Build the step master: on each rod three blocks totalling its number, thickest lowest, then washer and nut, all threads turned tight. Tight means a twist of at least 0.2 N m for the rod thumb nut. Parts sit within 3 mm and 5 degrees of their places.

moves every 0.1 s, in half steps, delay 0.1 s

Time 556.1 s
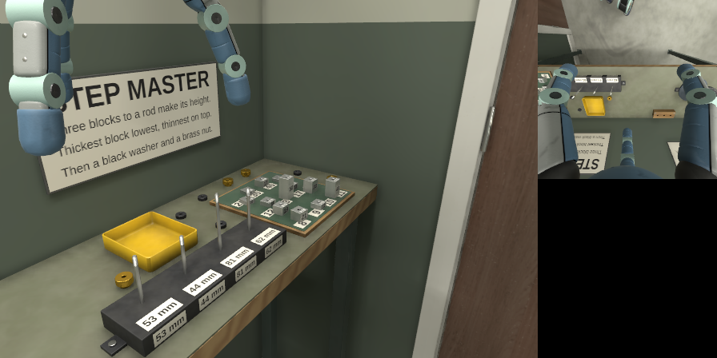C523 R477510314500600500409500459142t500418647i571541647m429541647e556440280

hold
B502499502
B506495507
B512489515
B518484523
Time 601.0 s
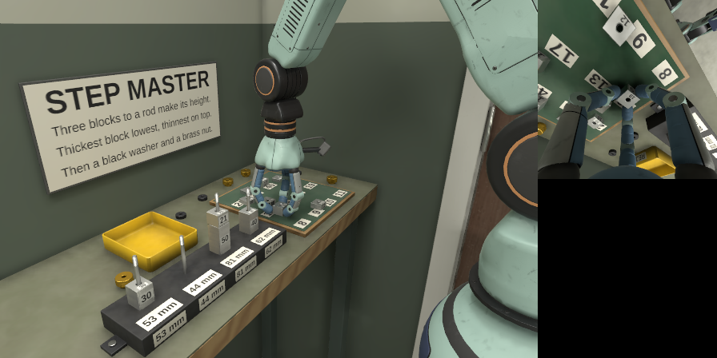C523 R506584420500600500467500405026t500480648i519511648m482511647e542453380

Rt500509495i488493493m512492493
R500494500
R500484500i488494494
R500468500
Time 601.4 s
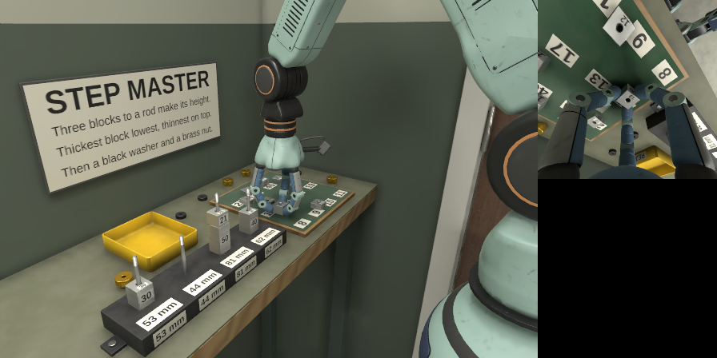C523 R506583420500600500468500405024t500481646i518510646m482510646e542453380

R500454500
R500434500
R497422497
R490422485
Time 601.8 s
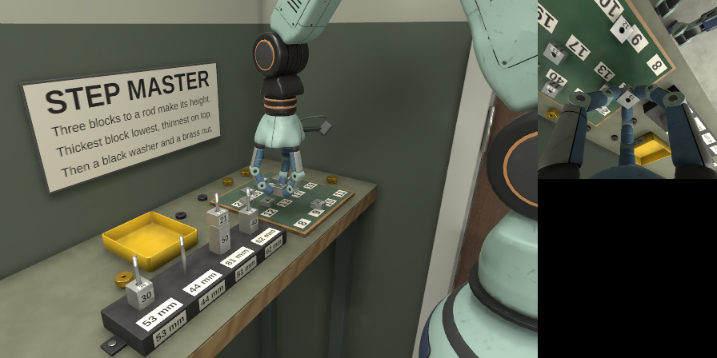C523 R506571420500600500468500405024t500481646i518510646m482510646e547449375

R477426468
R459436443497502499500
R446450420
R439462405
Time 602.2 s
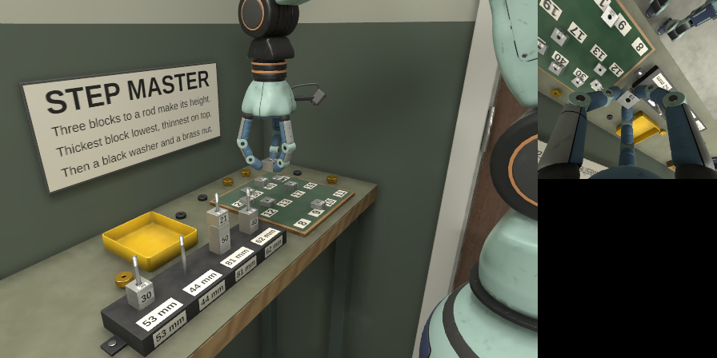C523 R500556411501600500467500406024t500481646i518510646m482510646e553444366

R436474402
R433482401500502500500
R430490398
R432498398
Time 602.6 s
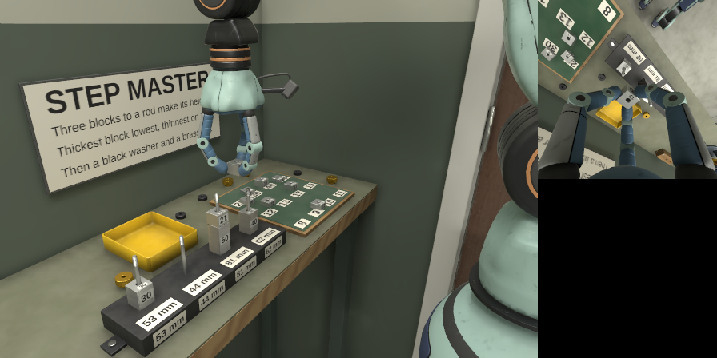C523 R486550390501600501466501406024t500481646i518510646m482510646e553442359

R435508401
R442522413
R452534428498502501500
R467542453i488495494m512494494
